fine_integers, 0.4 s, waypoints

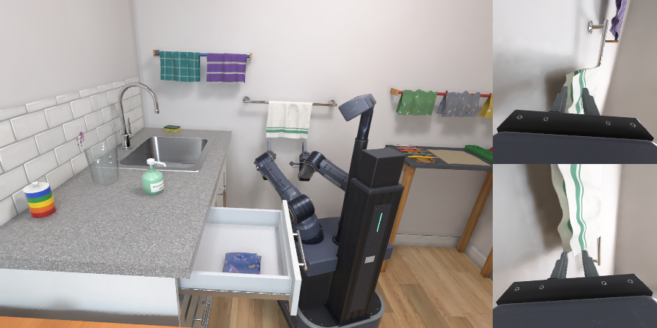R 626 -101 866, 51 -16 85, -81 25 53, 27. L 700 123 863, 50 -17 85, -81 26 53, 27. Base. Camera -956 799 1451, 88 -28 -39, -29 -96 3
62602,-10060,86599,4832,3517,12319,2707,69952,12281,86251,4852,3489,12252,2724,0,0,0

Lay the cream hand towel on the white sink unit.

65322,-10869,90827,4827,3533,12321,2707,72538,11468,90515,4855,3502,12253,2724,-1,-3,-3
